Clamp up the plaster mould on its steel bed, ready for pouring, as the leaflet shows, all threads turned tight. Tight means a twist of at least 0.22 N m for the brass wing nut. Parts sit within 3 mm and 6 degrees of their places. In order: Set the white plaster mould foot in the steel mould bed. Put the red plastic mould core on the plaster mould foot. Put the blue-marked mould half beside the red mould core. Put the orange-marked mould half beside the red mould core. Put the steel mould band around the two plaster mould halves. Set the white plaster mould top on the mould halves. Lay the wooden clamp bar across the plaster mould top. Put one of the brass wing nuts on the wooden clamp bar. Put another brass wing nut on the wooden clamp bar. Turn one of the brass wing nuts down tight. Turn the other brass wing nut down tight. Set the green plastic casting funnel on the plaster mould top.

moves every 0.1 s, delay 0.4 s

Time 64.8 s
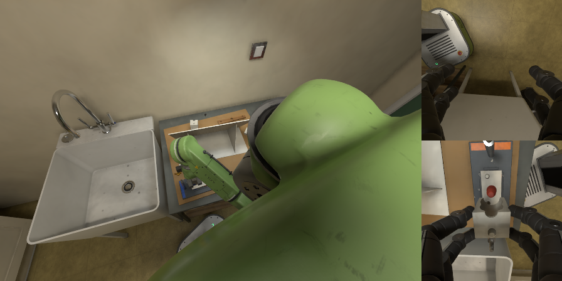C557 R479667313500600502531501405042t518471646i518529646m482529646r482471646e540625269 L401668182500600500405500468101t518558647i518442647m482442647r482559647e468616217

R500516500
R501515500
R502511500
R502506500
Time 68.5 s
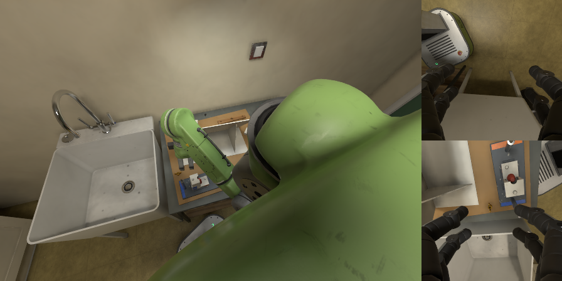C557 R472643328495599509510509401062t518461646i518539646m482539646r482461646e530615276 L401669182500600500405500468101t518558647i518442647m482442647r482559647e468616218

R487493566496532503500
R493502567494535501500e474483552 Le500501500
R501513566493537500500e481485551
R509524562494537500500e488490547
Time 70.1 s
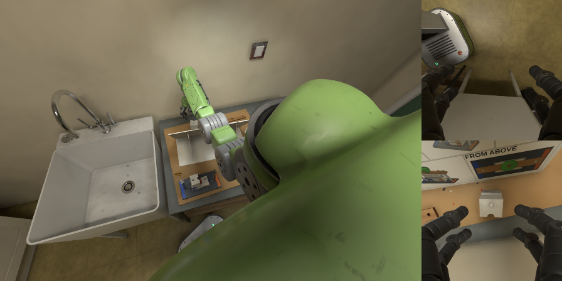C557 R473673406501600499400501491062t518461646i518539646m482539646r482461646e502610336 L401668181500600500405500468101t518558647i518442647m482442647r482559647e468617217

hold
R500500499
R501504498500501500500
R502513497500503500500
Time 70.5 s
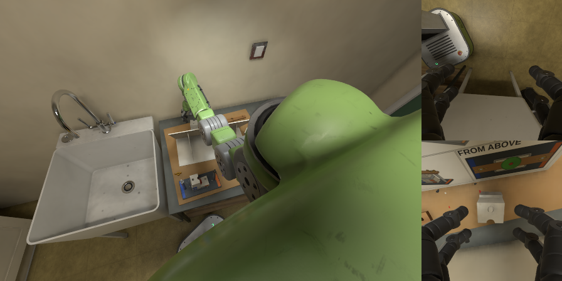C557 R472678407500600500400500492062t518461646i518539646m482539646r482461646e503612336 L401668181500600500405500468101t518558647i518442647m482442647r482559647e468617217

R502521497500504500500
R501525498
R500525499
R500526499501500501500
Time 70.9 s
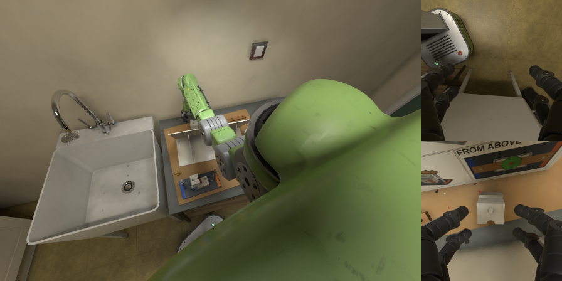C557 R472680407500600500400500493062t518461646i518539646m482539646r482461646e503612336 L401668181500600500405500468101t518558647i518442647m482442647r482559647e468617217

R500524499
R501521498
R501514499
hold
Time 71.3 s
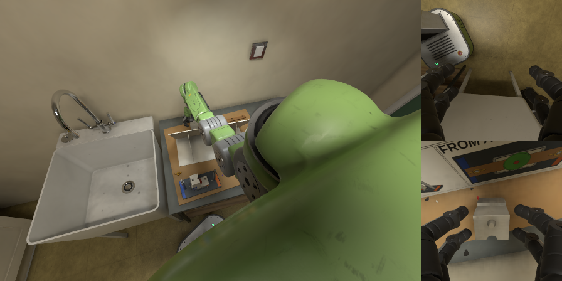C557 R473690406500600499400500495062t518461646i518539646m482539646r482461646e502613336 L401668181500600500405500468101t518558647i518442647m482442647r482559647e468617217

R500500499
hold
hold
hold
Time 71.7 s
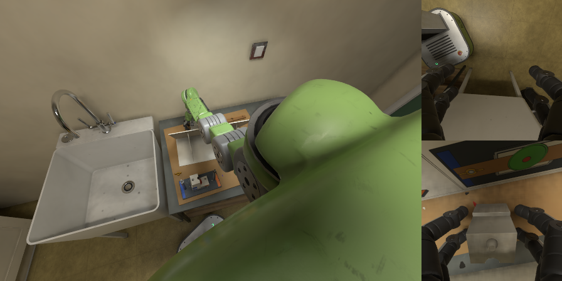C557 R473698406500600500400500495062t518461646i518539646m482539646r482461646e502613338 L401668181500600500405500468101t518558647i518442647m482442647r482559647e468617217

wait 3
Rt500505500i500494500m500494500r500506500
Rt500511500i500489500m500489500r500511500
Rt500512500i500488500m500488500r500512500
Rt500503500i500496500m500496500r500504500
R500498498t500509498i500485497m500486497r500515497
Rt500518494i500473491m500473491r500527491
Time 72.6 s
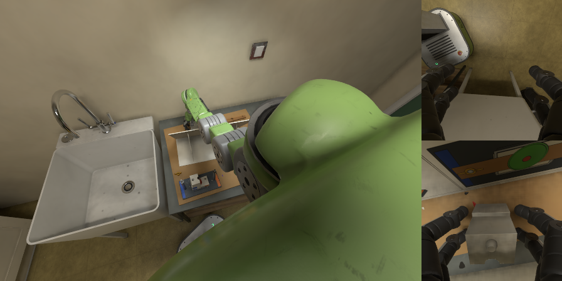C557 R473698406500600500400500495060t518462646i518538646m482538646r482462646e502613338 L401668181500600500405500468101t518558647i518442647m482442647r482559647e468617217

Rt500524492i500466487m500466487r500534487
hold
R500492499r500533487
R500480498
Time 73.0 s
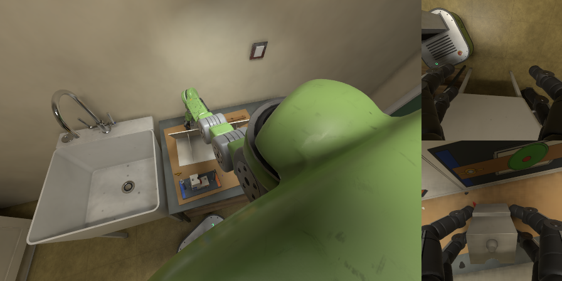C557 R473698406500600500400500495045t518470646i518530647m482530647r482470647e502613338 L401668181500600500405500468101t518558647i518442647m482442647r482559647e468617217

R497465496500499500500
R492454491500496499500
R483448483500493499500
R473449475500491499500
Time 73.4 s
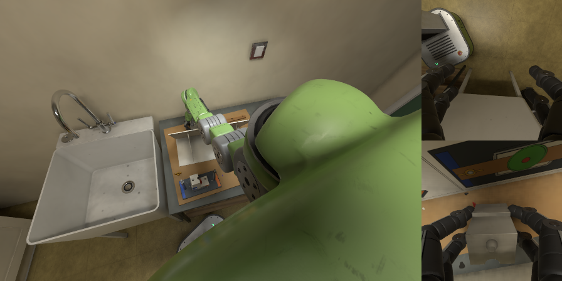C557 R473698406500600500400500495042t518471646i518529646m482529646r482471646e502613337 L401668181500600500405500468101t518558647i518442647m482442647r482559647e468617217

R466454468499489499500
R462460464499487499500
R461464461499485499500
R461467458499485499500
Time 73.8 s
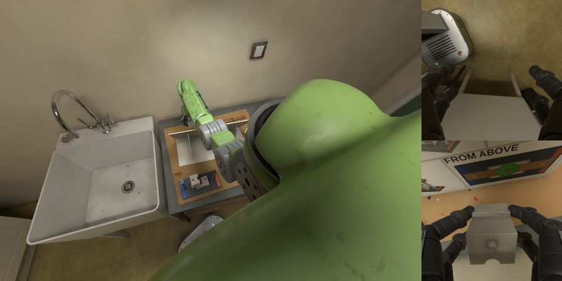C557 R469681402500600501400500490042t518471646i518529646m482529646r482471646e502616332 L401668181500600500405500468101t518558647i518442647m482442647r482559647e468617217

R463469454499485500500
R466471451499485500500
R469474447500486500500
R472477445500486500500
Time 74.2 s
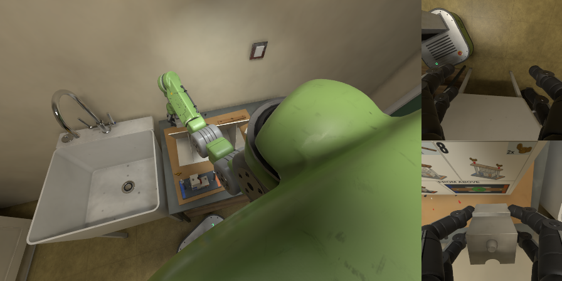C557 R454664389501600501404501473042t518471646i518529646m482529646r482471646e496614325 L401668181500600500405500468101t518558647i518442647m482442647r482559647e468617217

R475479442499486499500
R478479441499487499500
R479481440500487500500
R480481440500487500500
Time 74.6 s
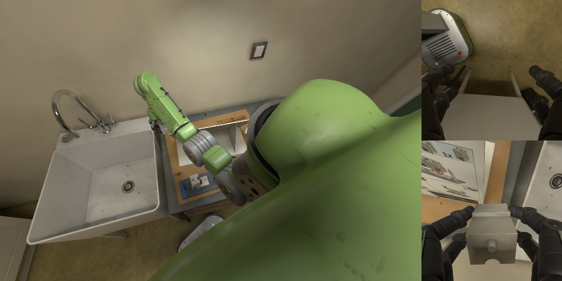C557 R440652369501600501411501454042t518471646i518529646m482529646r482471646e491612315 L401668181500600500405500468101t518558647i518442647m482442647r482559647e468617217

R482482442500487500500
R483483446500488500500
R486487454499490500500
R490490465499493500500
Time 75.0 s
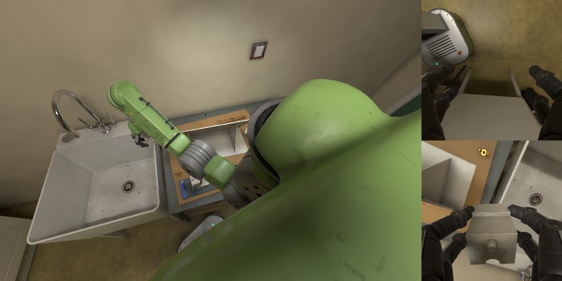C557 R430644346501600502422502438042t518471646i518529646m482529646r482471646e490609303 L401668181500600500405500468101t518558647i518442647m482442647r482559647e468617217

R494493478499495500500
R498496490
Re506484497
hold
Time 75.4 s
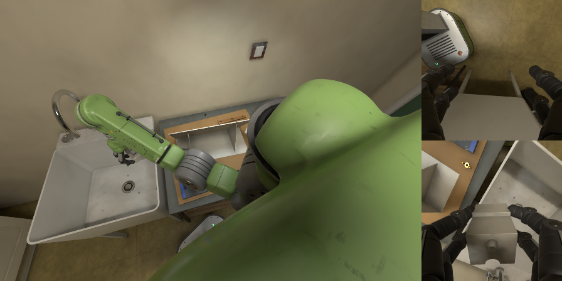C557 R423637324500600503433502426042t518471646i518529646m482529646r482471646e489604294 L401669182500600500405500468101t518558647i518442647m482442647r482559647e468617217

hold
hold
Re506486497
R502500500
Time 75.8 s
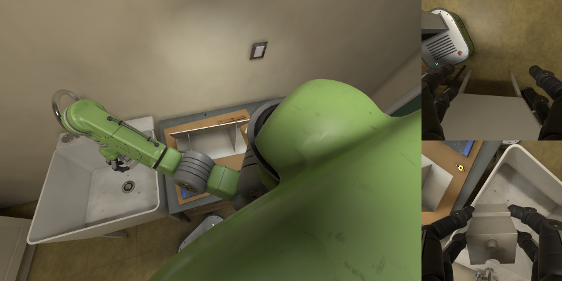C557 R421636318500600502436502423042t518471646i518529646m482529646r482471646e488602292 L401669182500600500405500468101t518558647i518442647m482442647r482559647e468617217

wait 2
R502499500
hold
B500499500
B497495500
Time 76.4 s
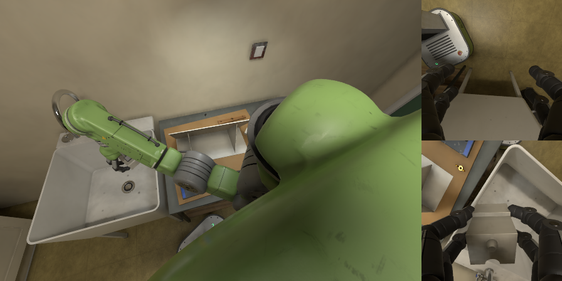C557 R421636318500600502436502423042t518471646i518529646m482529646r482471646e489602292 L401669181500600500405500468101t518558647i518442647m482442647r482559647e468617217

B493487500
B488476500
B483466500
B478458500
B474451500
B472445500
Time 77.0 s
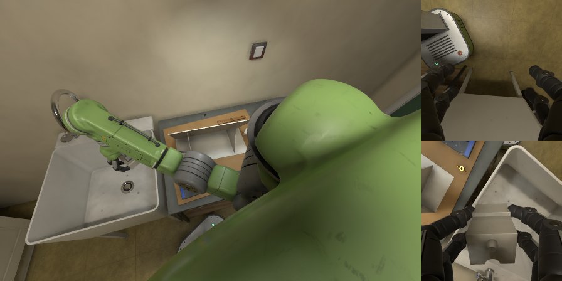C557 R422636318501600502436502423042t518471646i518529646m482529646r482471646e491602292 L402669182501600500405501468101t518558647i518442647m482442647r482559647e470617218

B470441500
B468439500
B468438500
B468438500
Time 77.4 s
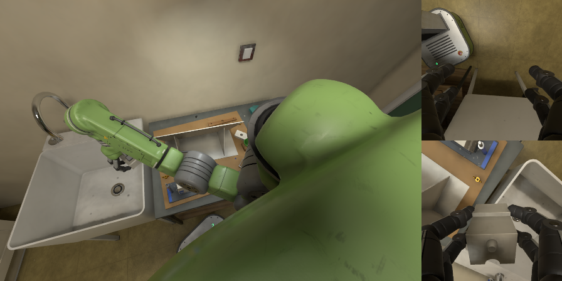C557 R423636318500600502436502423042t518471646i518529646m482529646r482471646e490602292 L402668182500600500405500468101t518558647i518442647m482442647r482559647e470616218

B470441500
B472445500
B475451500
B478458500
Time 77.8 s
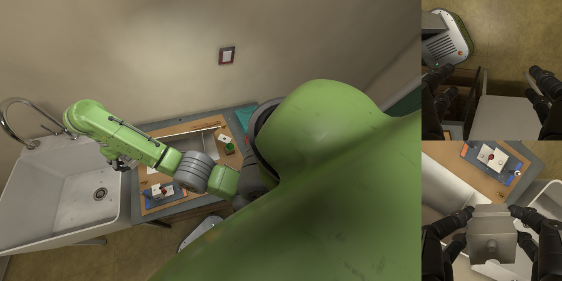C557 R422636318500600502436502423042t518471646i518529646m482529646r482471646e489602292 L401669181500600500405500468101t518558647i518442647m482442647r482559647e468617217

B482466500
B487475500
B492485500
hold
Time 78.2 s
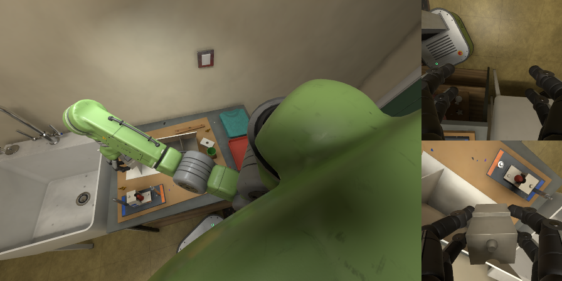C557 R421636318500600502436501423042t518471646i518529646m482529646r482471646e487602292 L400668181500600500405500468101t518558647i518442647m482442647r482559647e467617217

hold
hold
hold
hold
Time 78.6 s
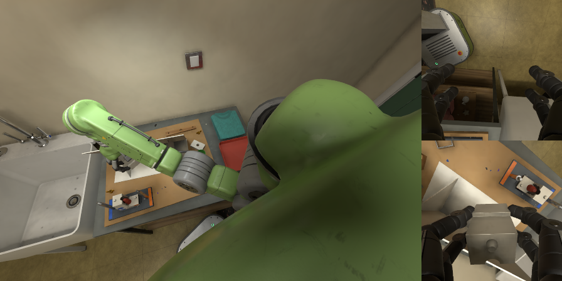C557 R421636318500600502436501423042t518471646i518529646m482529646r482471646e487602292 L400668181500600500405500468101t518558647i518442647m482442647r482559647e466617217

hold
hold
hold
hold
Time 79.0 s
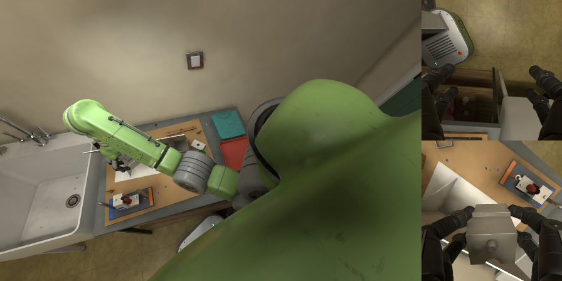C557 R422636318500600502436502423042t518471646i518529646m482529646r482471646e490602292 L401669182501600500405501468101t518558647i518442647m482442647r482559647e469617217

hold
R500500499 L500501499
R502504499e500505500 L501504499e500505500
R502511499e500512500 L502511500e500512500
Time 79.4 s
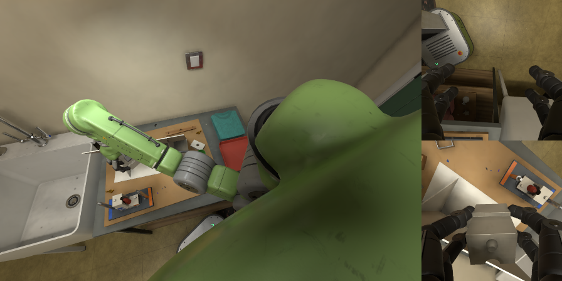C557 R421636318500600502436502423042t518471646i518529646m482529646r482471646e488602292 L401668181500600500405500468101t518558647i518442647m482442647r482559647e468617217

R502519500e500519500 L502519500e501519500
R501524500e500524500 L502525500e501523500
R501526500e500526500 L501527500e500525500
R501524500e500525500 L501525500e500525500
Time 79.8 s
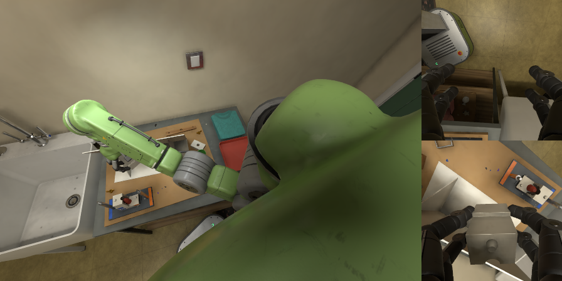C557 R422637318500600502436502423042t518471646i518529646m482529646r482471646e489602292 L401669181500600500405500468101t518558647i518442647m482442647r482559647e468617217

R501522500e500524500 L501523499e500524500
R502521499e500523500 L501522499e500523500
R502522499e500523500 L501523500e500523500
R501522500e500522500 L501522500e500523500
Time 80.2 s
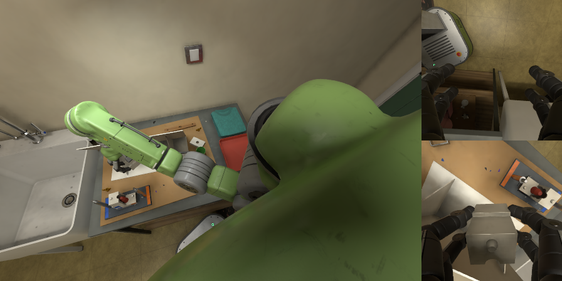C557 R421638318500600502436502423042t518471646i518529646m482529646r482471646e489603292 L401670182500600500405500468101t518558647i518442647m482442647r482559647e468617217

R501521500e499522500 L501521500e500523500
R501517500e499518500 L501517500e500521500
R501510499e500512500 L501511500e499516499
Le500507500
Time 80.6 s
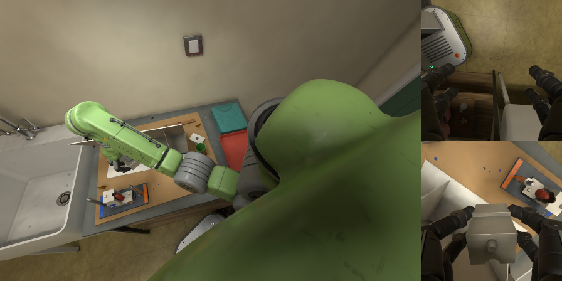C557 R422638318500600502436502423042t518471646i518529646m482529646r482471646e489604292 L401670181500600500405500468101t518558647i518442647m482442647r482559647e468617217

hold
hold
hold
R501500500
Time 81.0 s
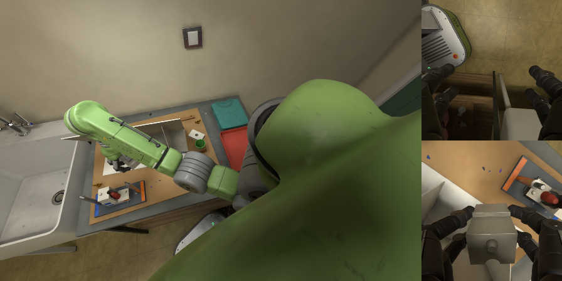C557 R422637318500600502436502423042t518471646i518529646m482529646r482471646e489603292 L401669182500600500405500468101t518558647i518442647m482442647r482559647e468617217

R499498497500496500500
R494493490499488500500
R488488481499477500500
R482486472499467500500
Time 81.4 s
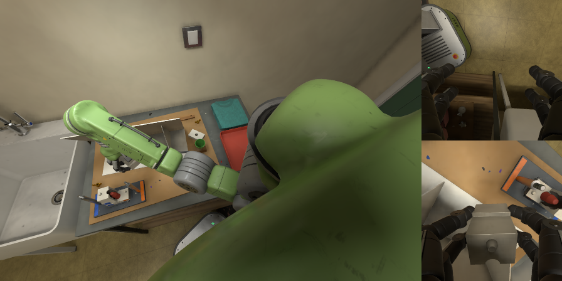C557 R421637318500600502436502423042t518471646i518529646m482529646r482471646e489603292 L401669182500600500405500468101t518558647i518442647m482442647r482559647e468617217

R478488465499460500500
R478494463499456500500
R481504465499458500500
R487515470499466501500
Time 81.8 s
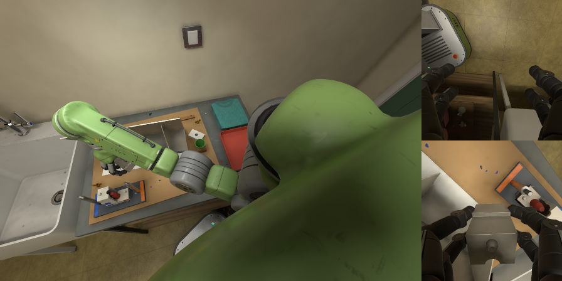C557 R419635314500600501450501413042t518471646i518529646m482529646r482471646e487600291 L401669181500600500405500468101t518558647i518442647m482442647r482559647e468617217

R492522478499476501500
R497526489500487501500 L502499500
R500523496500495501500
R502513499
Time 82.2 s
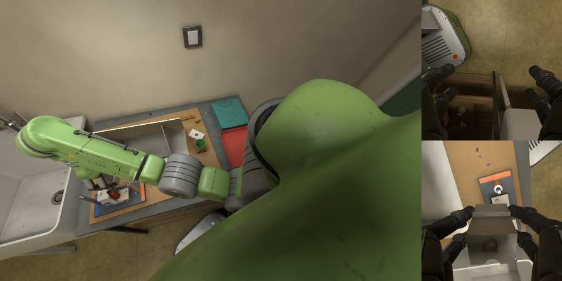C557 R410633300501600500508500400042t518471646i518529646m482529646r482471646e481595287 L401669182500600500405500468101t518558647i518442647m482442647r482559647e468618217

hold
hold
R501507500
R501514499
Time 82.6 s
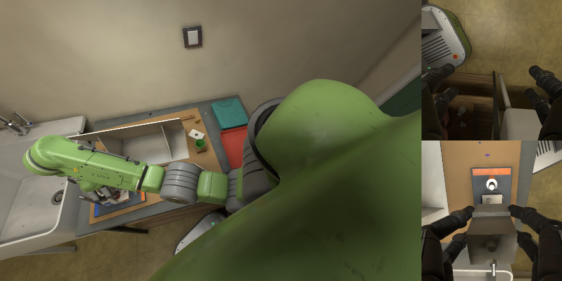C557 R407643294500600500531500405042t518471646i518529646m482529646r482471646e480602284 L401669182500600500405500468101t518558647i518442647m482442647r482559647e468617217

R501518499
R501518499499500500500
R501518500
R501518500
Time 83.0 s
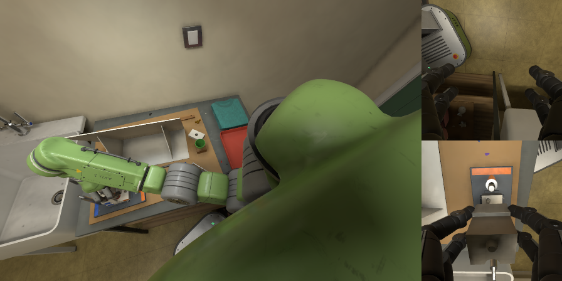C557 R407645294500600500531500405042t518471646i518529646m482529646r482471646e481603284 L401669182500600500405500468101t518558647i518442647m482442647r482559647e468617217

R501518499
R502517499
R501511500
R500506500
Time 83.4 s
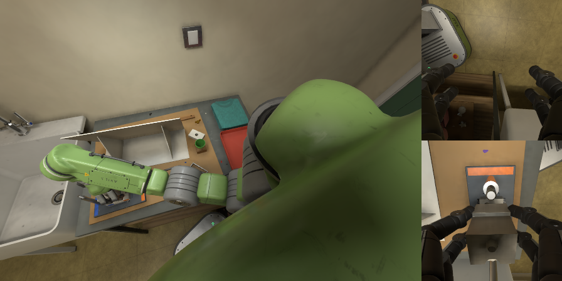C557 R407654293500600499531499405042t518471646i518529646m482529646r482471646e481608284 L401669182500600500405500468101t518558647i518442647m482442647r482559647e468617217

R499504499
R500503499
R501502500
R501502500
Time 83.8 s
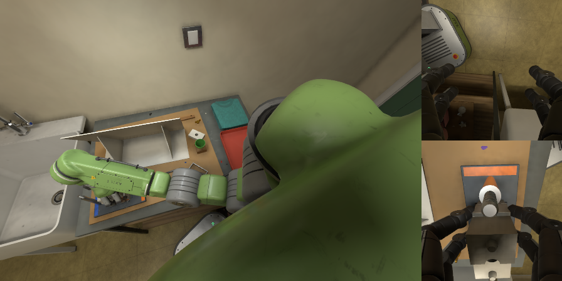C557 R407660293500600499531499405042t518471646i518529646m482529646r482471646e482612284 L401669182500600500405500468101t518558647i518442647m482442647r482559647e468617217

R501502500
hold
R502500500
hold
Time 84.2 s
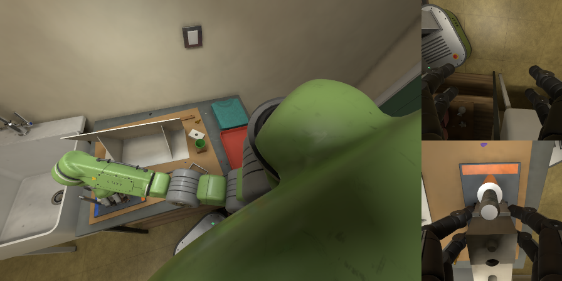C557 R406662293500600499531499405042t518471646i518529646m482529646r482471646e482613284 L401669182500600500405500468101t518558647i518442647m482442647r482559647e468617217

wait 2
Rt500511497i500483495m500483495r500517495
Rt500501500i500499500m500499500r500501500
Rt500499500i500501500m500501500r500499500
Rt500499500i500501500m500501500r500499500
Rt500498500i500501500m500501500r500499500
Rt500498500i500502500m500502500r500498500
Rt500491500i500509500m500509500r500491500
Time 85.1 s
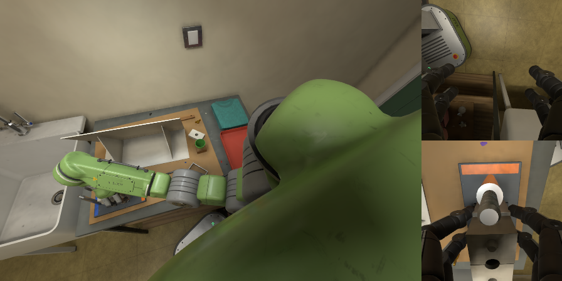C557 R406662293500600499531499405044t518470646i518530646m482530646r482470646e482613284 L401669182500600500405500468101t518558647i518442647m482442647r482559647e468617217

Rt500490500i500511500m500511500r500489500
hold
hold
hold
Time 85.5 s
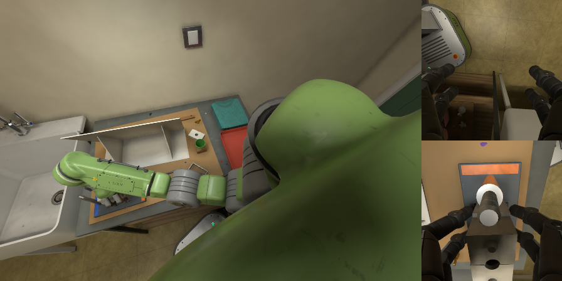C557 R406662293500600499531499405048t518468646i518532647m482532646r482468646e482613284 L401669182500600500405500468101t518558647i518442647m482442647r482559647e468617217

hold
R501496500
R501491500
R501481500
R501471500
